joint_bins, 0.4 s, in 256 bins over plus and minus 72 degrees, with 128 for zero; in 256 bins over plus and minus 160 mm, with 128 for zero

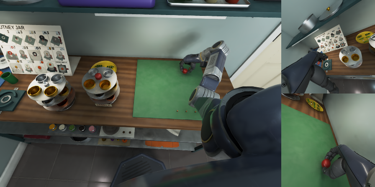R joints 45 49 8 45 31 -86 -80, 518 -521 46, 0 0 -100, 87 49 0, 25, tips 15 27 124, 24 67 125, 6 67 125, -10 40 61, -21 40 55. L joints 69 88 -48 95 76 -97 19, 485 366 394, 0 0 -100, -100 0 0, 96, tips 15 12 123, 21 -106 124, 4 -106 125, -13 -107 122, -28 -104 102. Torso joints 648. Base. Head -22 57. Camera 99 -27 656, 50 -21 -84, -38 -92 0

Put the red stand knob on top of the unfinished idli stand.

129 117 129 150 129 118 131 27 128 128 128 128 128 128 128 128 128 128 128 126 127 129 126 128 128 128 128 128 128 128 255 128 128 128 128 128 128 128 128 128 128 128 128 128 128 128 128 128 128 128 128 128
